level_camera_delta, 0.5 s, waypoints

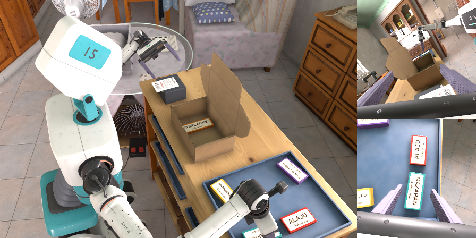R 274 933 449, 32 94 11, 31 0 -95, 78. L -58 829 1166, 50 7 -86, -80 40 -44, 128. Base. Camera 1856, 0 71 71, 100 0 0

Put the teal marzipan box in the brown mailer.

R500550503500500500500 L500500500 B500500500
